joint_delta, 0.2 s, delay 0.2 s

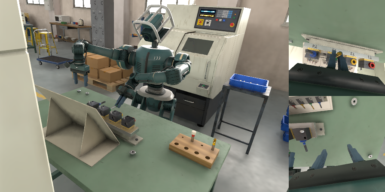R joints 115 61 -104 103 -77 96 41, 439 -313 182, 0 -1 -100, 0 -100 1, 66. L joints 96 7 -108 120 -142 87 -69, 421 -56 86, 75 -16 -64, 21 98 0, 8. Torso joints 363. Base. Camera 1327 496 631, -84 -36 -41, -41 91 6

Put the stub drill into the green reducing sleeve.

L502505500486500481486492 B500500500
